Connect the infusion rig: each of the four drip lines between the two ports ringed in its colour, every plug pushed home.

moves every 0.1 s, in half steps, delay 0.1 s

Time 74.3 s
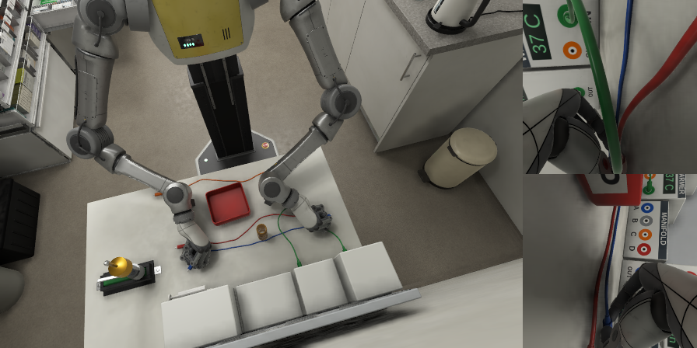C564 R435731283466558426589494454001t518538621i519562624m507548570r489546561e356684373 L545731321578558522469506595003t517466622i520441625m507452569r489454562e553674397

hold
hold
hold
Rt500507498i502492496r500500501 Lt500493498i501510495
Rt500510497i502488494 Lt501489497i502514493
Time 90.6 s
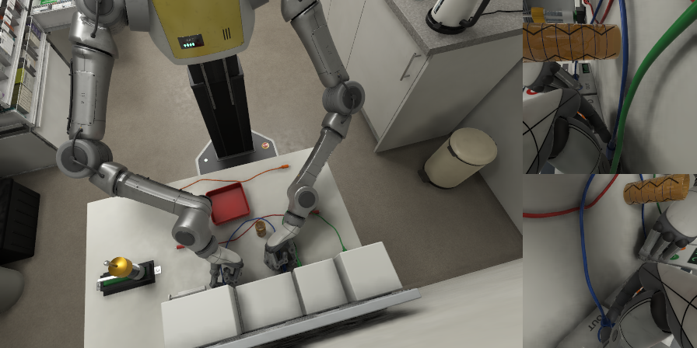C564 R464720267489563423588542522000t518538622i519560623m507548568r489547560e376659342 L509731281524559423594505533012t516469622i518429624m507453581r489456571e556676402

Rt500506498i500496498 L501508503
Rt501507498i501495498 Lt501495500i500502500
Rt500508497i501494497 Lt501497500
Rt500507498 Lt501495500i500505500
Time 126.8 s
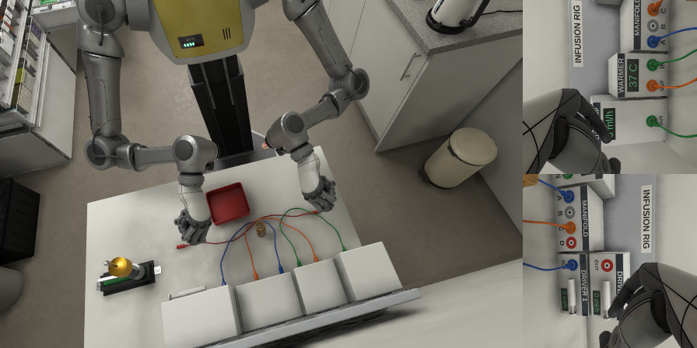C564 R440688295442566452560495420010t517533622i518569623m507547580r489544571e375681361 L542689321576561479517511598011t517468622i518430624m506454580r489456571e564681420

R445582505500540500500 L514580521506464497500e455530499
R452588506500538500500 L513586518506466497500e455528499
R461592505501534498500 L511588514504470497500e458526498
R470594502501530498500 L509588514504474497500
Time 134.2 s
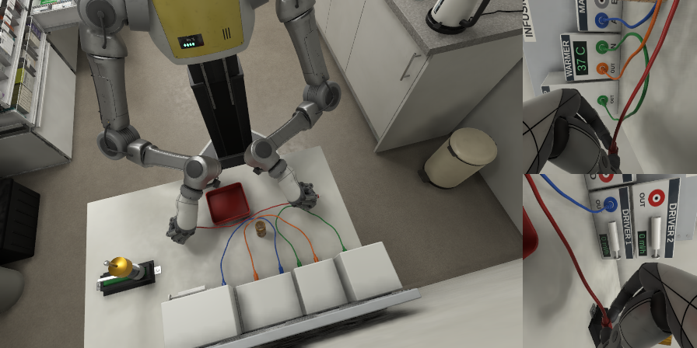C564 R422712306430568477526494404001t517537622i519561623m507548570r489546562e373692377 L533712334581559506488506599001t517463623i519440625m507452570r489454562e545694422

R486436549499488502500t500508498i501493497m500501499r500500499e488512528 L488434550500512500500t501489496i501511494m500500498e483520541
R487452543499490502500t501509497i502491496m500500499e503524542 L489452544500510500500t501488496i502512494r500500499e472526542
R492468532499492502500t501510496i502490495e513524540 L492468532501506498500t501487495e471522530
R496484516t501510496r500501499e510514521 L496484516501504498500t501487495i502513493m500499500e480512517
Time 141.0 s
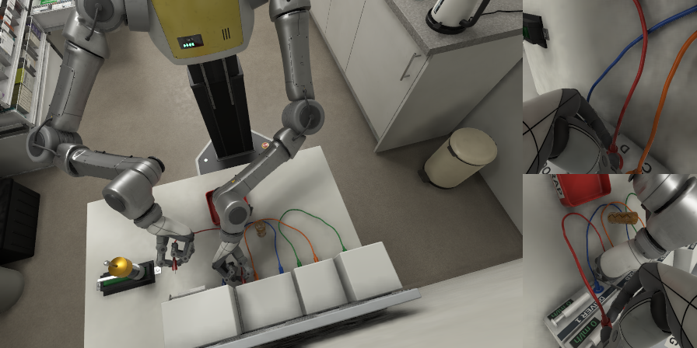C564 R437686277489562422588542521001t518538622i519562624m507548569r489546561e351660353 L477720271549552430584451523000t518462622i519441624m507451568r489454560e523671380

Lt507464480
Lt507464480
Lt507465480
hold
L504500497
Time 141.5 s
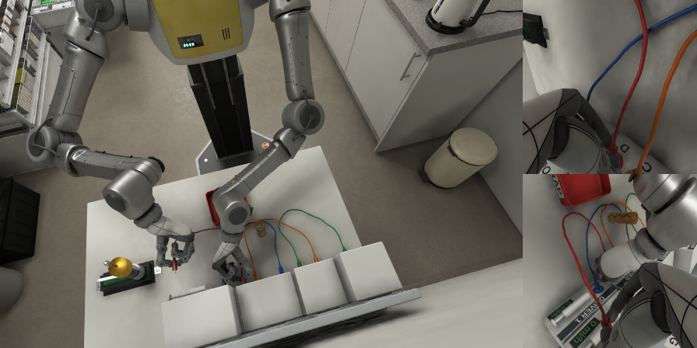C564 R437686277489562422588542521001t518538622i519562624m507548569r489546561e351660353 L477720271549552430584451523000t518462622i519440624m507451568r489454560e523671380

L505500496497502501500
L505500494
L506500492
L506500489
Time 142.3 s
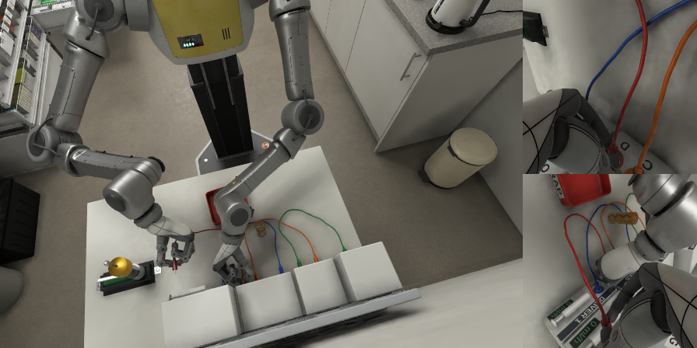C564 R437686277489562422588542521001t518538622i519561624m507548569r489546561e351660353 L478721270549551429584452523000t518462622i519440624m507451568r489454560e523671380

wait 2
L505500496
L505500494
L506502489
L506502488
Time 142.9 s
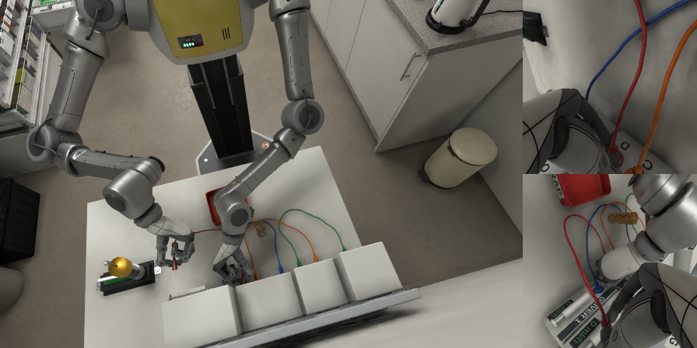C564 R437686277489562422588542521001t518538622i519561624m507548569r489546561e351660353 L478721270549551429584452523000t518462622i519440624m507451568r489454560e523671380

Lt505465481
L506502488t505465481
Lt505465481
Lt505465481
Lt504466483i507531477
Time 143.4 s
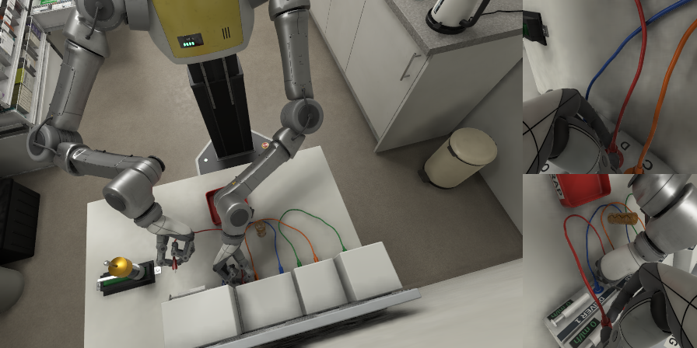C564 R437686277489562422588542521001t518538622i519561624m507548569r489546561e351660353 L478721270549551429584452523000t518462622i519440624m507451568r489454560e522670380

L504500497t504471487i506528482m500500499r500499499
L501498507t503476490i505523486
L501498507t502480492i504520489
Lt502482493i504517490
Lt502485495i503514493
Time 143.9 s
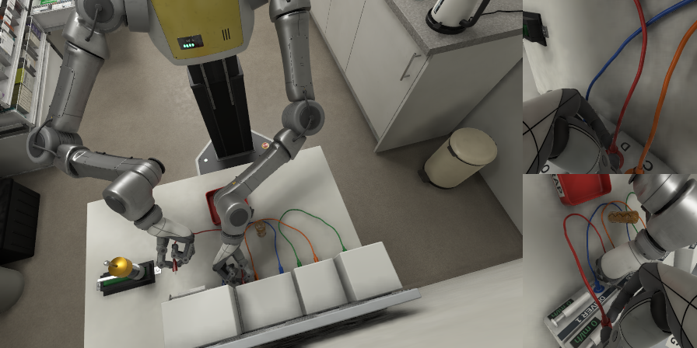C564 R437686276489562422588542521001t518538622i519561624m507548569r489546561e351660353 L478721270549551429584452523000t517463622i519441624m507451567r489453560e523671380

Lt501487496i502512494
Lt501492497i501508496
Lt501493498i499508496m500500501
L503498504t501493498i501507497r500501501
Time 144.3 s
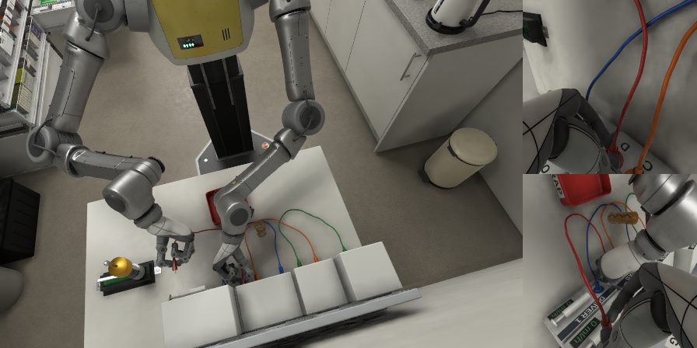C564 R437686276489562422588542521001t518538622i519561624m507548569r489546561e351660354 L478721270549551429584452523001t517463623i519440625m507451567r489453560e523671380

L504498505t501493498m500500502
Lr500501502
Li502508496
L503500504t501492497i502509495
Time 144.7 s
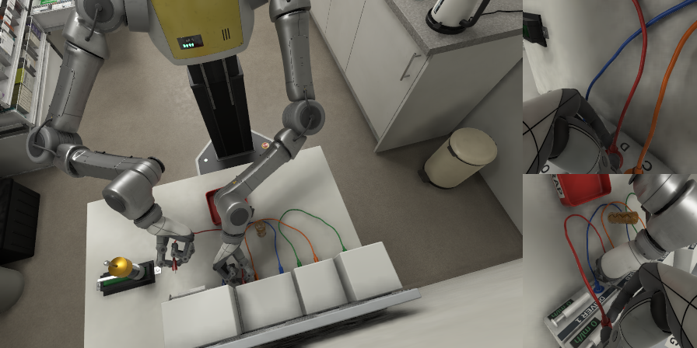C564 R437686276489562422588542521001t518538622i519561624m507548569r489546561e351660354 L478721270549551429584452523001t517463623i519440625m507452569r489454561e524671381

Lt501491497i502510495r500499499
Lt500495499i500505498r500500499
L503498504t500500501i499500500r500501500
L504498502t500501500i500499500r500501501
L504498500
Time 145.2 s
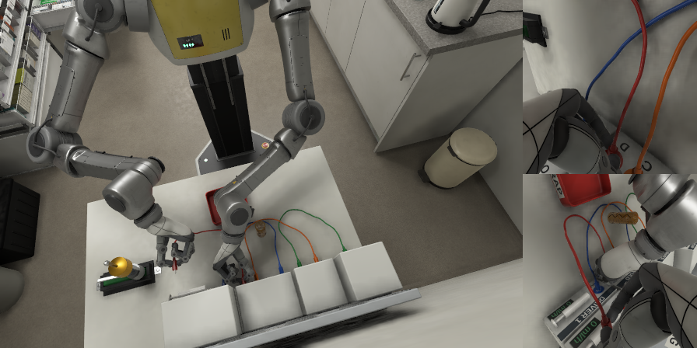C564 R437686277489562422588542521001t518538622i519561624m507548569r489546561e351660354 L478721270549551429584452523002t517463623i519438625m507451569r489454561e523671381

L501496503t500501500i500499500
L497494514t500502500
R504498502 L495488527t499505499i499495499
R507500504 L498478539t499505499i499491498m500501505r500501504
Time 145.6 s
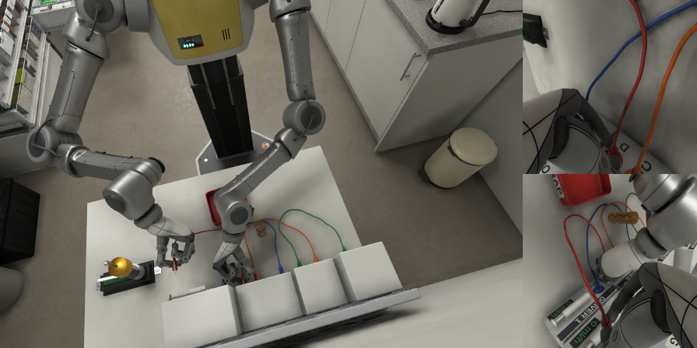C564 R437686276489562422588542521001t518538622i519561624m507548569r489546561e351660354 L478720272549551429584452523005t517465623i519436625m507451569r489455562e524671381

R514502503 L513464545t499503499i499493498m500502508r500501506
R523506503 L535456550t500499500i500498500m500501508r500502507
R531510500 L556448552503500499500m500500506r500501505
R537512499 L569442554i500502500m500500502
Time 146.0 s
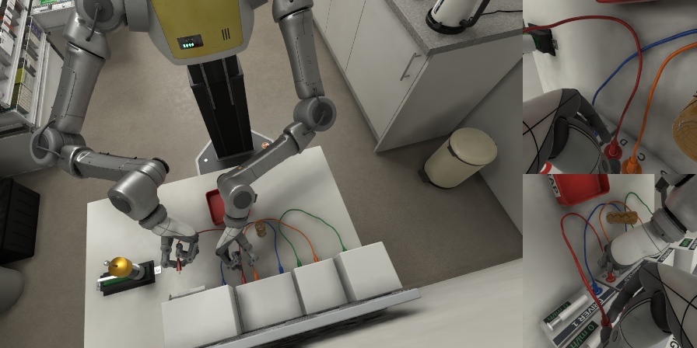C564 R442688276489562422588542521001t518538622i519561624m507548569r489546561e354662352 L483712282548551429585452523010t517468622i518430624m507453578r489457569e537673386

R539514498 L574440552502498501500m500500502r500500502
R539514498 L572442549502498501500
R543516495 L561450543
R549518492 L544462532503498499500
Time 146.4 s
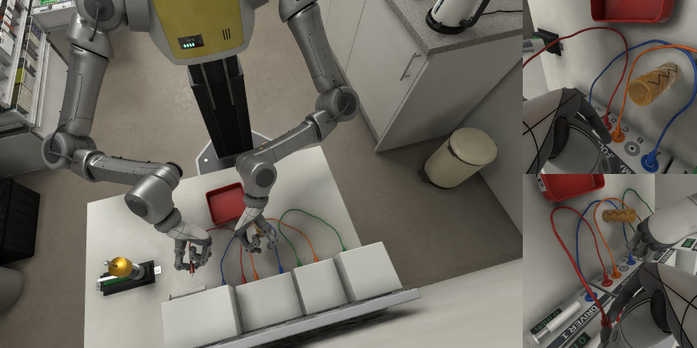C564 R450691275489562422588542521001t518538622i519561624m507548569r489546561e362664350 L497701292548552430585452522009t517467622i518430624m507453580r489457571e552670393

R557520487 L528476519
R558520483500502500500t500505498
R553518485t500507498i501493497m500500499
R539512491t500508498i501492496 L499498502500500500500
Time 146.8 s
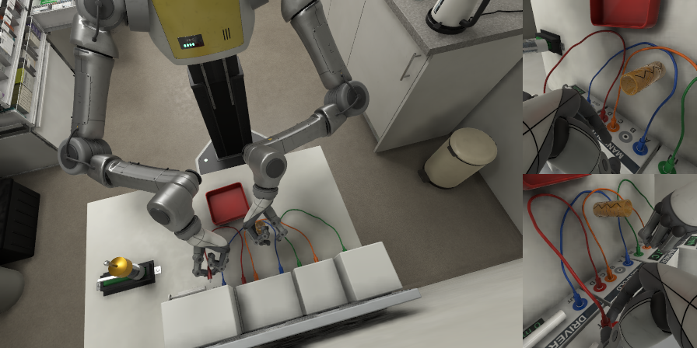C564 R460695271488562422588542520001t518538622i519561624m507548569r489546561e371665348 L501698294549553431585452523009t517467622i518430624m507453580r489457571e556669394

R522506498t501509497i502491495r500501499
R506500501t500508497i501492496
Rt500505498i501495498
R499498502t500505498 L501498503
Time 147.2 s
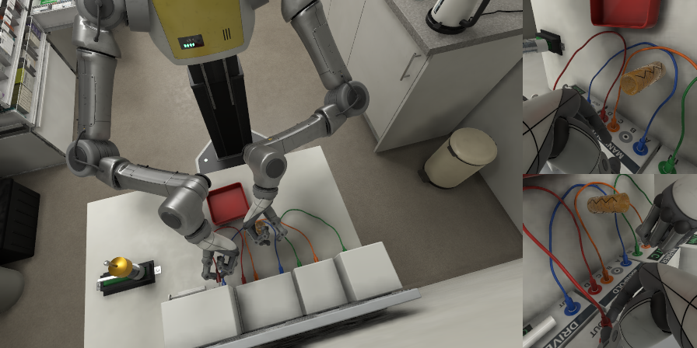C564 R464697270488562422588542520001t518538622i519561624m507548568r489547560e376666347 L501698294549553431585452522009t517467622i518430624m507453580r489457571e556669394

Rt500505499r500499501
Rt500505499m500500501
hold
L497498501
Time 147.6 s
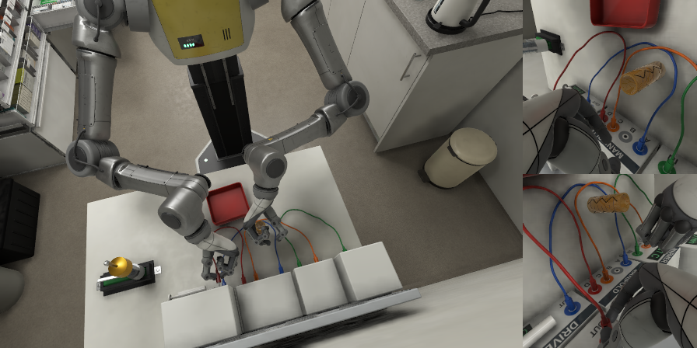C564 R464697270488562422588542520001t517537622i519561624m507548568r489546561e376666347 L501698294549553431585452522009t517467622i518430624m507453580r489457571e556669394

R497498501
R497498501
hold
hold
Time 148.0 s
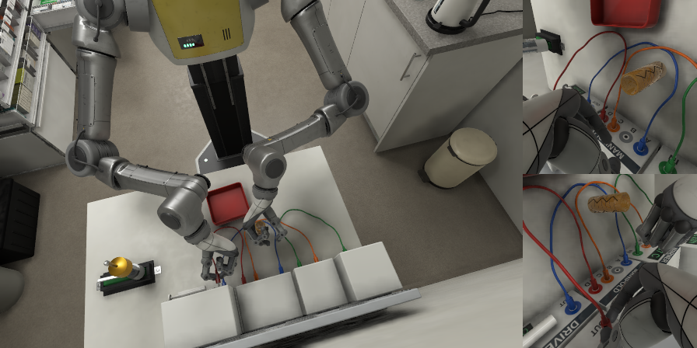C564 R464697270488562422588542520001t517537622i519561624m507548569r489546561e376666347 L501698294549553431585452522009t517467622i518430624m507453580r489457571e556669394

R503496499497504501500t500507497i501494497
R504496497497508501500t500509497i501492496
R504498493498506499500t500509497m500500499
R502498492t501509497r500501499
R501498494t501509497
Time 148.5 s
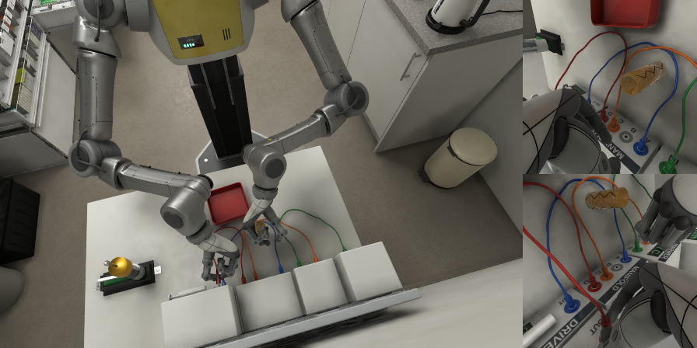C564 R464697269486561422589543517001t518538622i519561624m507548569r489546561e378666347 L501698294549553431585452522009t517467622i518430624m507453580r489457571e556669394

Rt500509497
R501498498t501511496i502490495
Rt501513495i502488494 L502498501
R502498496t501515495i503487494
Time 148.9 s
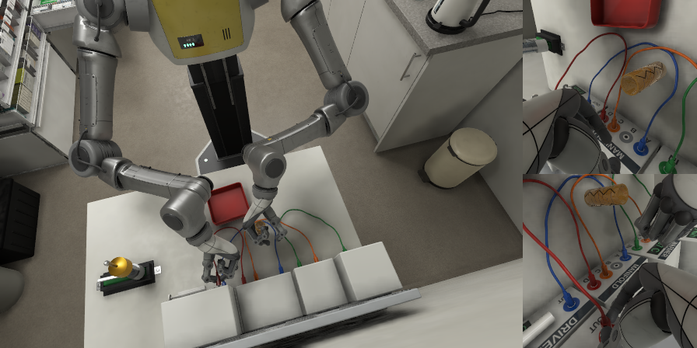C564 R464697268486561422589542517000t518538622i519560623m507548568r489547560e378666347 L501698294549553431585452522009t517467622i518430624m507453580r489457571e556669394

Rt501516494i503485493
R500498496t502518492i503484491
R500500496t502520492i501484491
R502500496t502520492
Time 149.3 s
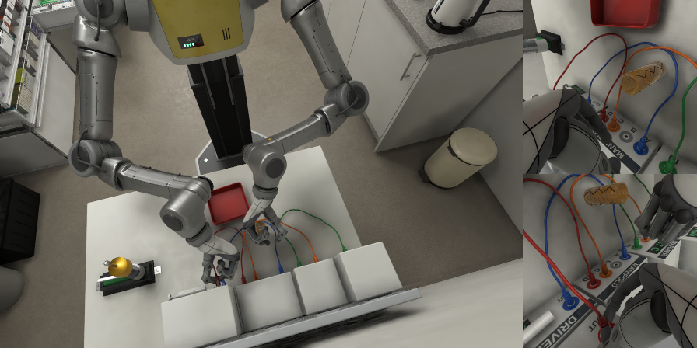C564 R464696268486561422589542517000t518538622i522559623m507548568r489547560e378666346 L501698294549553431585452522009t517467622i518430624m507453580r489457571e556669394

Rt502520491i503484491
Rt502519491
Rt501515494i503486492
Rt501514495i502486492
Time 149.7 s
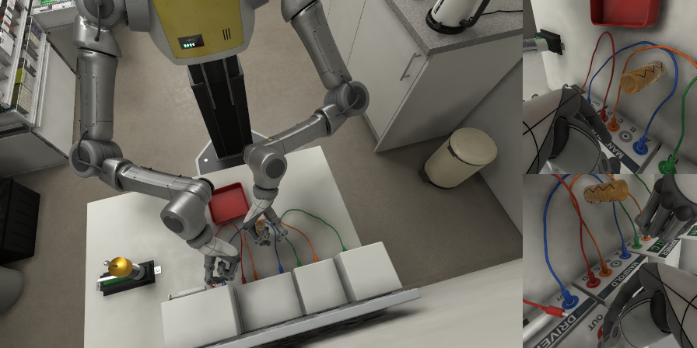C564 R465697267486561422589542517000t519545620i521555621m507548568r489547560e379666346 L501698293549553431585452522009t517467622i518430624m507453580r489457571e556669394

Rt499497503i498501503m499499513r500496511
Rt500500502
R498498504t500502501i500500501r500498509
Rt500506498i501494497m500500502r500500502
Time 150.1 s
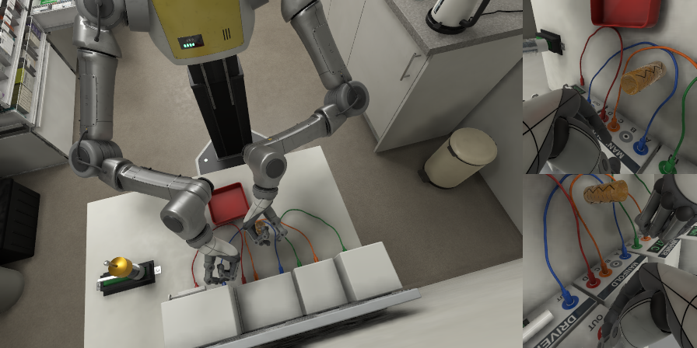C564 R464697267486561422589542517000t518543622i519556624m507547578r489543569e378666346 L501698294549553431585452522009t517467622i518430624m507453580r489457571e556669394

Rt500504499i501495498m500500496r500500497 L499498502
Rt500503499i501496498m500500496
Rm500500496r500500497
Rm500500497r500501498 L501498503
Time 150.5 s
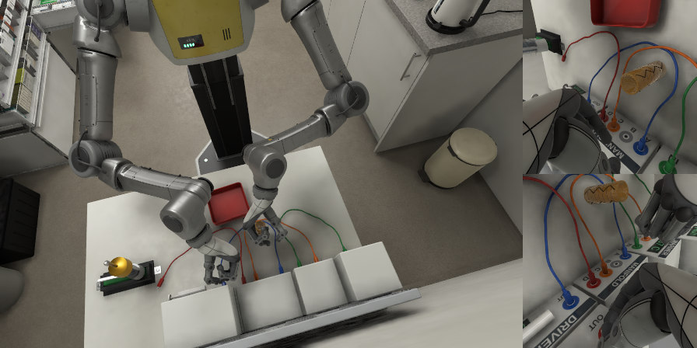C564 R464697267486561422589542517000t518544623i520556624m507547577r489543568e378666346 L501698293549553431585452522009t517467622i518430624m507453580r489457571e556669394

R500496504t500502499i500497499
R501494512t500497499i500503499m500500501r500500501
R499490520t499491500i499511500m500499503r500500503
R494488529499504497500t498488500i498514500m500500506r500500505
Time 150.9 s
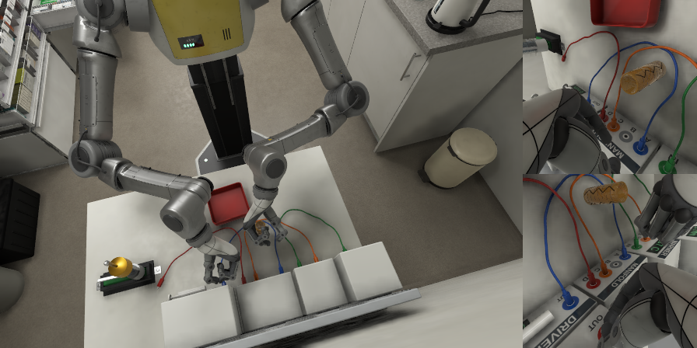C564 R464696268486561422589542517000t518543622i520556624m507547574r489544567e378666347 L501698293549553431585452522009t517467622i518430624m507453580r489457571e556669394

R488488532497510494500m500499503
R475496530495516488500t499495500m500500502
R462506521493522483500t500499500m500501501
R447518511492528480500m500501501
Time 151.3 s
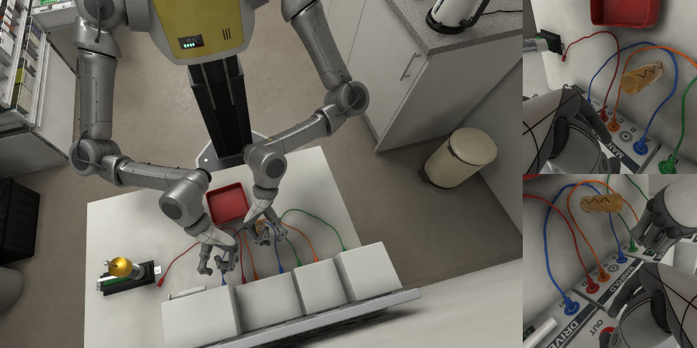C564 R462695273484560422592539510011t516531622i518570624m507546579r489544572e375670350 L501698294549553431585452522009t517467622i518430624m507453580r489457571e556669394

R435528504490530479500
R425534501490532479500
R419540501491532478500
R413546502491530478500
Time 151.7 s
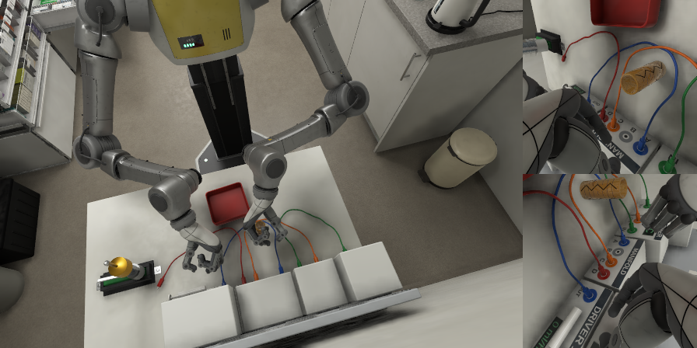C564 R449700274476559423596525489011t516531622i518571624m507547580r489544572e367680362 L501698294549553431585452522009t517467622i518430624m507453580r489457571e556669394

R410550505490530479500
R410556509490530481500
R415560517490528481500
R426564525491526482500
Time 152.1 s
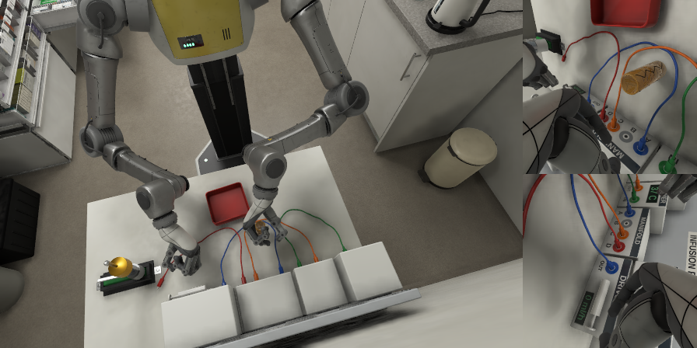C564 R430710275469559425594508468011t516531622i518571624m507547580r489544572e361690379 L501698294549553431585452522009t517467622i518430624m507453580r489457571e556669394

R441560530492524485500
R463546528494518490500
R480530521496510495500
R492512511
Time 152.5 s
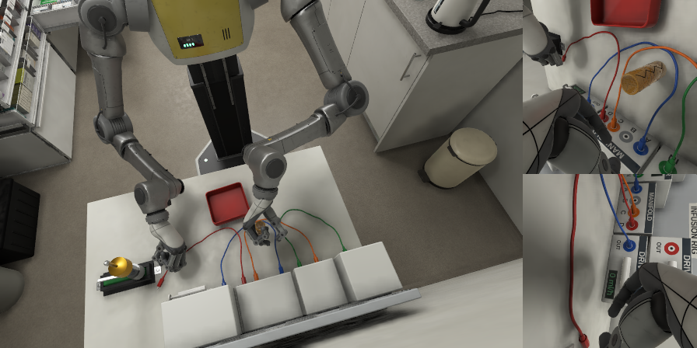C564 R418722281464559428588496453011t516531622i518571624m507547580r489544572e362698397 L501698294549553431585452522009t517467622i518430624m507453580r489457571e556669394

R497504505500502500500
hold
hold
hold
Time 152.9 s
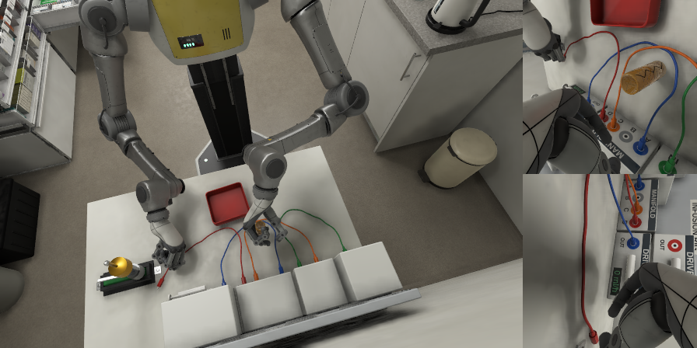C564 R417724282463559428587495451011t516531622i518571624m507547580r489544572e363700400 L501698293549553431585452522009t517467622i518430624m507453580r489457571e556669394

hold
R502496501
R503498499
hold
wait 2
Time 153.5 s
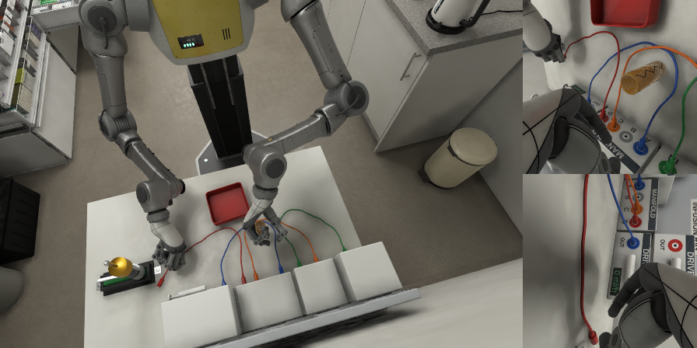C564 R417724281463559428587495451011t516531622i518571624m507547580r489544572e364700399 L501698293549553431585452522009t517467622i518430624m507453580r489457571e556669394

R500510504t500503500i500498500
R500524504498500499500t501505500i501495500
R501530503t501505500
R501526503t501505500i501495500
R501516503t501505500i500495500
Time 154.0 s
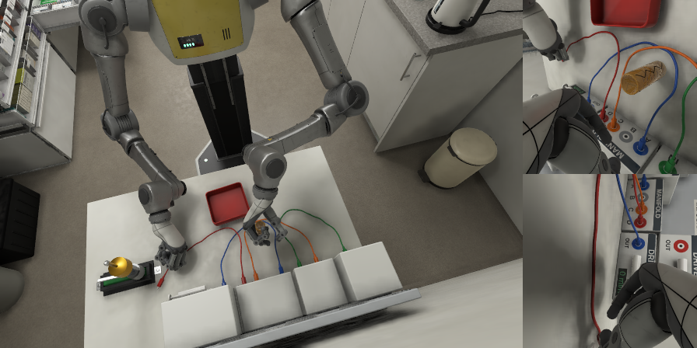C564 R417728282463559428587494451005t517535622i519567624m507547580r489544572e366701401 L501698294549553431585452522009t517467622i518430624m507453580r489457571e556669394

R501512503t501505500i500495500
Rt501505500i500495500
Rt501505500i501495500
R505500507500498500500t501505500i501495500
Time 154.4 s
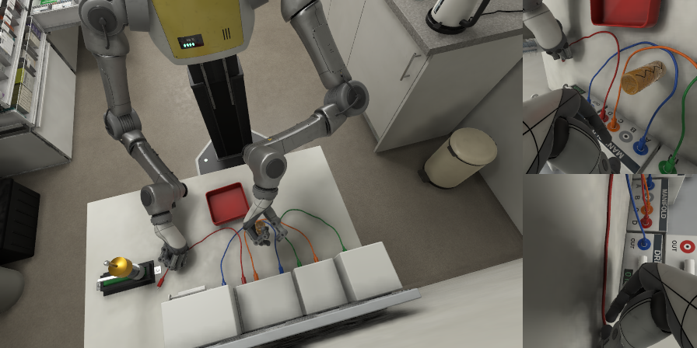C564 R417731282463558428587494451000t518541622i519561624m507547580r489544572e367701402 L501698294549553431585452522009t517467622i518430624m507453580r489457571e556669394

R512500511500496500500t501505500i501495499
R522502518500494500500t501506500i501495499
R529502522500492500500i501494498
R534502525502490501500t500504498i500495497
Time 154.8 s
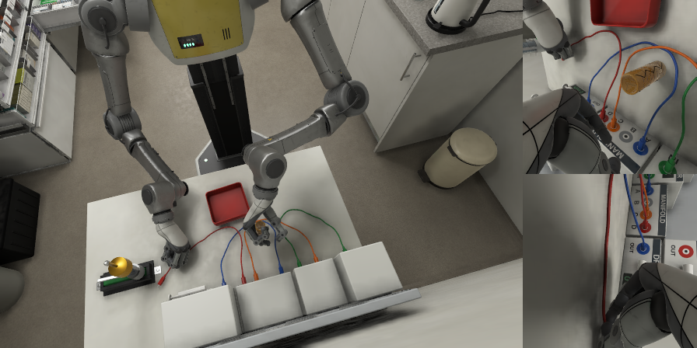C564 R420730284466558426589494454000t519544624i520559625m507547580r489544572e367702403 L501698294549553431585452522009t517467622i518430624m507453580r489457571e556669394

R536502526502488501500t501509496i501491495m500500498r500500498
R534502525500488500500t501512494i502487493m500500496r500500497
R529502522500490500500t502513494r500500497
R522502518500492500500t502513495m500500497r500500497
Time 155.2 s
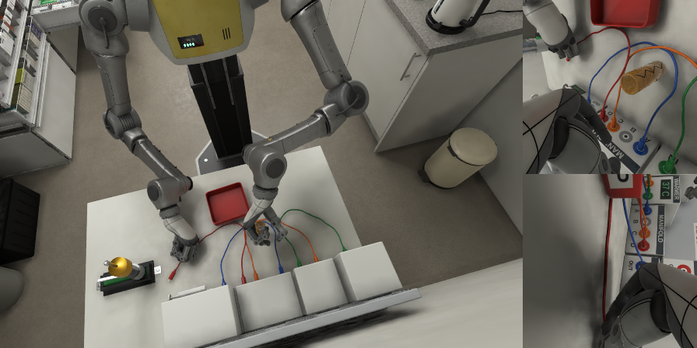C564 R426730287471558424592495460000t519545623i519557624m507547578r489544570e366701403 L501698294549553431585452522009t517467622i518430624m507453580r489457571e556669394

R515502515t501513495m500500497r500500497
R509502509t502513494m500500497r500500497
Rt502513494m500500497r500500497
Rt502513494m500500497r500501497
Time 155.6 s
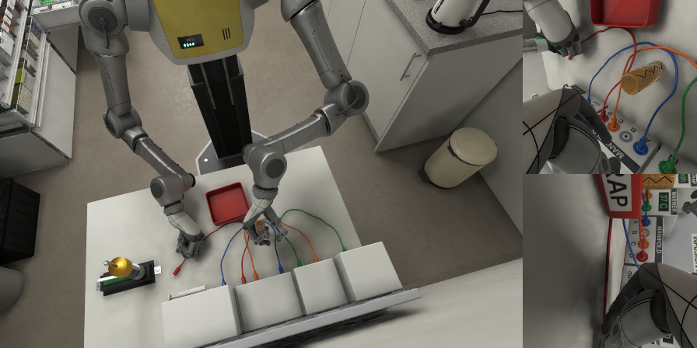C564 R430730290473558423593495463000t519545624i519557625m507547574r489544566e366702404 L501698294549553431585452522009t517467622i518430624m507453580r489457571e556669394

Rt502513494m500500497r500501497
Rt501512494
R502494501t501507496i502494495m500500501r500499501
R498486499t499496498i500504498m500501504r500499506
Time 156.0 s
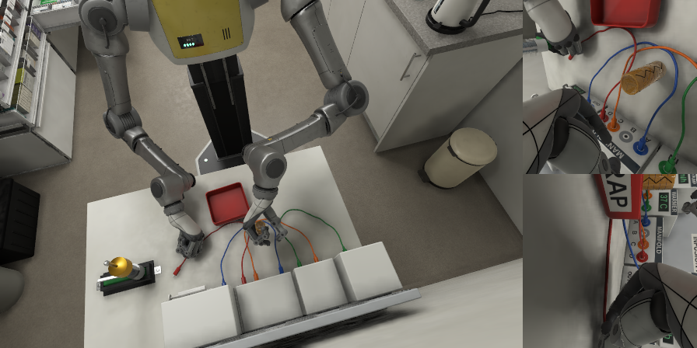C564 R430730290473558423593495463000t519545623i519557625m507547570r489545562e366702404 L501698294549553431585452522009t517467622i518430624m507453580r489457571e556669394

R493474487500506500500t498489499i499511499m500500505
R487466473500512500500t498487500i498512500m500500503r500499506
R482464461500518500500m500498505r500500504
R478466455500522500500t499497500i499503500m499500505
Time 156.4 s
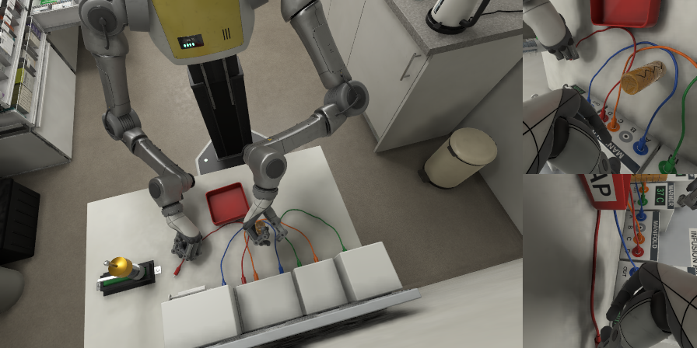C564 R429726287470558424591495460005t517536622i519566623m507547575r489544569e367701401 L501698294549553431585452522009t517467622i518430624m507453580r489457571e556669394

R482472461500520500500
R487478473500514500500i500499500
R492488489m500500501
hold
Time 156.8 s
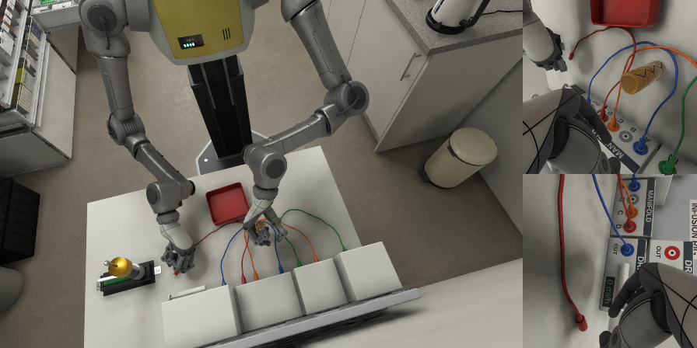C564 R424721279461559429585495448010t517533622i518570623m506547580r489544571e372701396 L501698293549553431585452522009t517467622i518430624m507453580r489457571e556669394

hold
hold
R501508503500492500500
R501520503500482500500
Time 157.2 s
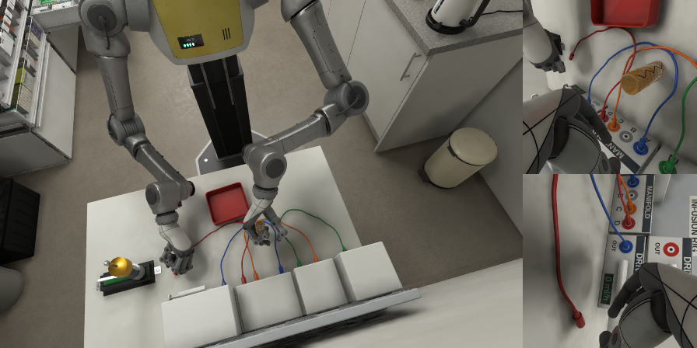C564 R424721279460559429585495448009t517533622i518569623m507547580r489544571e372701396 L501698294549553431585452522009t517467622i518430624m507453580r489457571e556669394

R498530504500478500500
R497532505500480500500
R498532504
R501530503500496500500
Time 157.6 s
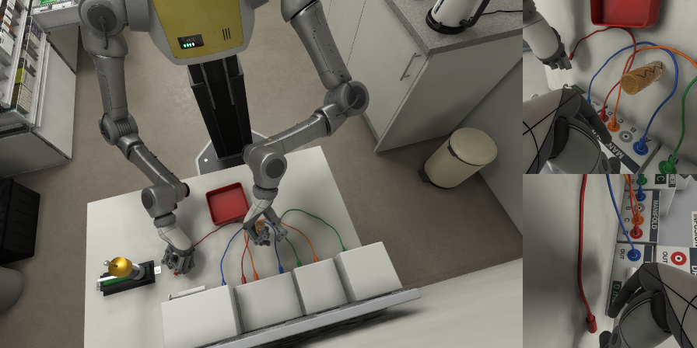C564 R424726279470559425591495459009t517533622i518569623m507547580r489544571e365699395 L501698293549553431585452522009t517467622i518430624m507453580r489457571e556669394

R501522503
R501514503
R501506503
hold
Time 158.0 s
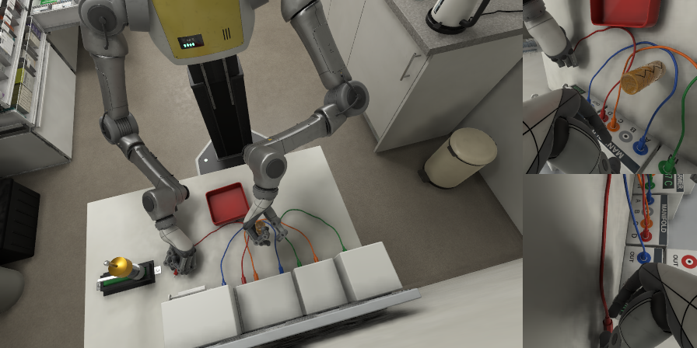C564 R424731279471559424592495461009t517532622i518569623m507547580r489544571e366699396 L501698294549553431585452522009t517467622i518430624m507453580r489457571e556669394

hold
Rt500501500i500499500
Rt501504500i501495500
hold
Ri501495500
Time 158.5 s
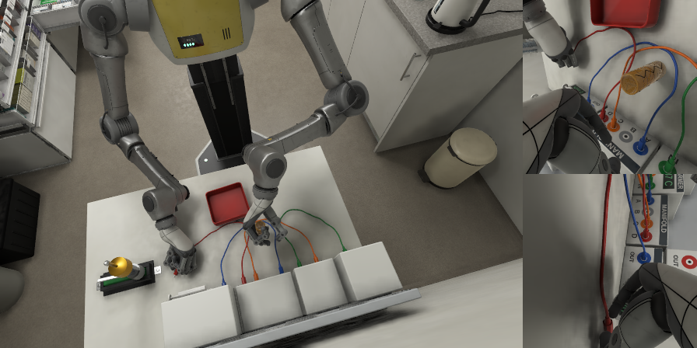C564 R424731279471558424592495461008t517533622i519567624m507547580r489544571e366699396 L501698294549553431585452522009t517467622i518430624m507453580r489457571e556669394

Rt501505500i500495500
Rt501505500i500495500
Rt501505500i500495500
Rt501505500i501494500
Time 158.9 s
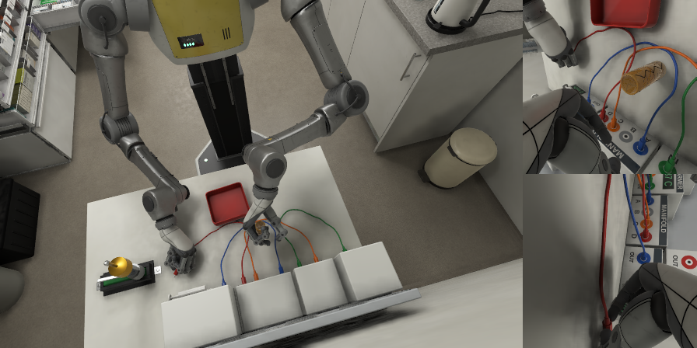C564 R424731279471558424592495461003t517536622i519562624m507547580r489544571e366699396 L501698294549553431585452522009t517467622i518430624m507453580r489457571e556669394

Rt500503499i500497498
R499506502500500500500t500507498i501493496m500500498r500500498
Rt501511496i502489494m500500496r500500497
Rt501512496i502489494r500500497
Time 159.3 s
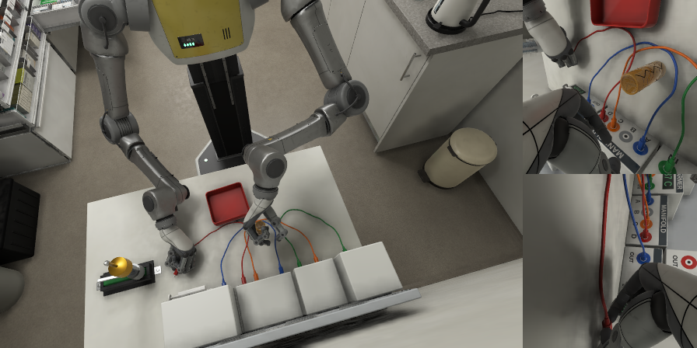C564 R424731279471558424592495461001t517537622i519561624m507547580r489544571e366699396 L501698294549553431585452522009t517467622i518430624m507453580r489457571e556669394

Rt501512496m500500497r500500497
Rt501512496m500500497r500500497
R499502502t501512496i502490495m500500497r500500497
R499494502t501512496m500500497r500500497
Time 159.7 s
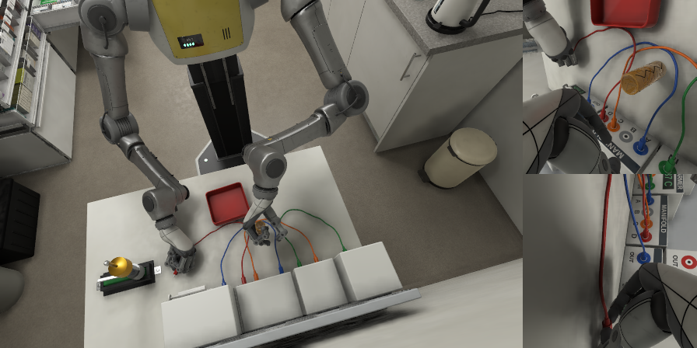C564 R424731279471558424592495461000t517537622i519560623m507547575r489544567e366699396 L501698294549553431585452522009t517467622i518430624m507453580r489457571e556669394

R501484503t501512496m500500497r500501497
R501472503t501510497i502492496m500500497r500501497
R501466503t501507498i501495498m500500497r500501497
R499474502t500505499i500496499m500501497r500501498
